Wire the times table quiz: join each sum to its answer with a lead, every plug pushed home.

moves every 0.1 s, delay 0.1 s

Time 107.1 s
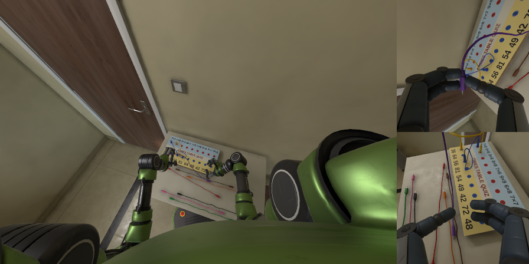C558 R516721317435567535546499589023t500479629i512520630m488520630e547654233 L462692332529559575499579439005t500512627i512490630m488490630e442655215

R532511489516519521500 L552445513514509505500
R530508491517521519500 L553445510514509503500
R528504492518522517500 L554444508514509501500
R526502493520523515500 L554443505514509499500
R525500495521524513500 L554442502514510497500
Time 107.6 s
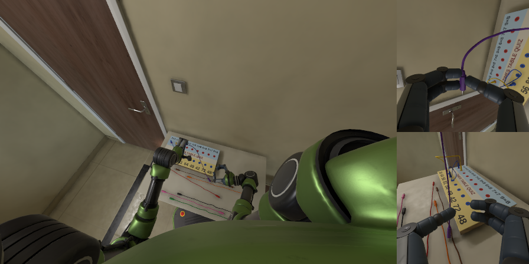C558 R529725313432536564568499573023t500479629i512520630m488520630e537653236 L483670338534546582486589456005t500512627i512490630m488490630e440656222

R522499498521525511500 L554443500513511496500
R518498503519523508500 L552445498513512495500
R512498509516520506500 L549448497512511494500
R506498510511514503500 L543454495510510494500
R502499507506508502500 L536460494508508495500
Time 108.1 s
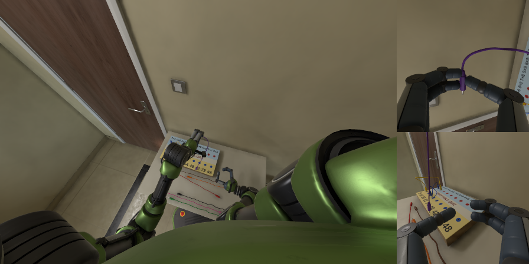C558 R538724314454506588588494547023t500479629i512520630m488520630e533654242 L505647338547529583486596475005t500512627i512490630m488490630e443656231

L531466494507507496500
L528470494506507496500
L525473494506506496500
L521476495505505497500
L516482496504504498500
